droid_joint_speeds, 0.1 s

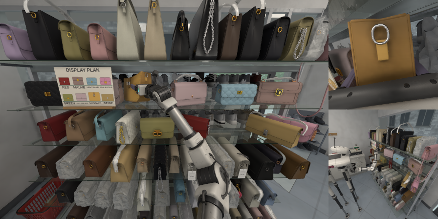R joints 32 88 -43 88 -121 43 18, 913 140 1440, 81 58 11, 59 -81 -1, 85. Torso joints 659. Base. Head 0 17. Camera 264 0 1497, 96 0 -30, 0 -100 0

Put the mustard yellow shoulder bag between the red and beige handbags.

[-0.01, 0.01, 0.01, -0.03, 0.02, -0.08, -0.09, 0.32, 0.000, 0.000, 0.000, 0.00, 0.00, 0.00]
